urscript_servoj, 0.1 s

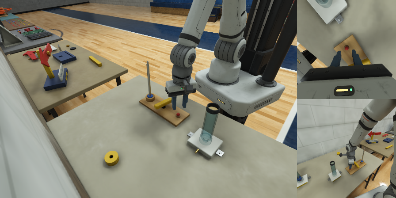R joints -15 15 135 0 29 -60, 405 92 76, 1 0 -100, 97 -25 1, 35. Torso joints 453. Base. Camera 720 508 519, -31 -73 -61, -90 44 -7
servoj([-0.2620, 0.2545, 2.3640, -0.0047, 0.5141, -1.0559])
rq_move(175)
set_torso([0.453])
set_base([0.000, 0.000, 0.0000])

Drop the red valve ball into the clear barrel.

servoj([-0.2595, 0.3092, 2.3774, -0.0053, 0.4449, -1.0574])
set_base([0.000, 0.000, -0.0001])
